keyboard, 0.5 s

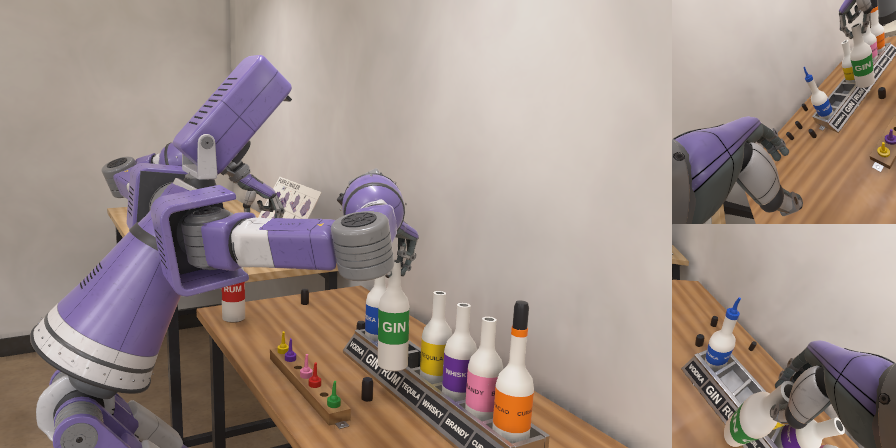R 139 401 1334, -1 100 0, 75 1 66, 19, tips 16 27 124, 23 62 126, 5 62 126, -10 42 56. L -201 378 1702, 1 100 0, -100 1 -9, 55, tips 15 -12 125, 23 -82 125, 7 -82 126, -10 -40 66. Base. Camera 703, 0 22 98, 100 -2 0

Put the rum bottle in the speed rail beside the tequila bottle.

R> d18 r2 w99 x15 thumb -2 0 0 ring 0 1 -1 L> a74 f31 w65 q4
